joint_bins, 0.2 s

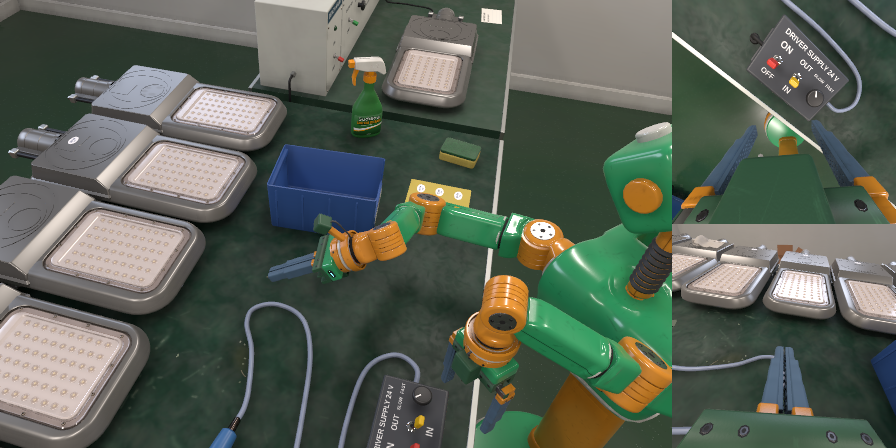R joints 82 57 -58 97 33 -92 -118, 517 -383 108, 66 -52 -53, -62 -78 -1, 1. L joints 125 -13 -90 28 -65 115 -133, 380 -9 134, 0 0 -100, 0 -100 0, 80. Torso joints 575. Camera 765 233 878, -37 -61 -70, -87 49 3

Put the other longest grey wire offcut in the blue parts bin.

138 153 142 139 154 115 109 0 128 128 128 128 128 128 128 255 128
